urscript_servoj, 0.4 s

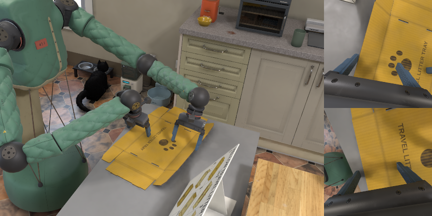R joints 51 39 -53 110 -107 91 -25, 733 -114 17, 3 31 -95, 99 -12 -1, 99. L joints 67 5 -54 59 -109 89 -50, 965 -123 41, -5 -40 -92, -100 7 2, 103. Torso joints 591. Camera 1305 -1240 1010, -31 76 -57, 91 42 6
servoj([0.8983, 0.6819, -0.9299, 1.9128, -1.8749, 1.5956, -0.4373]) # right
rq_move(26) # right
servoj([1.1673, 0.0925, -0.9451, 1.0230, -1.9018, 1.5574, -0.8809]) # left
rq_move(17) # left
set_torso([0.591])

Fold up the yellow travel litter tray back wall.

servoj([0.8928, 0.6721, -0.9355, 1.8801, -1.8484, 1.6079, -0.4424]) # right
rq_move(23) # right
servoj([1.1243, 0.1641, -0.9313, 1.2369, -1.8663, 1.6056, -0.7445]) # left
rq_move(23) # left
set_torso([0.589])
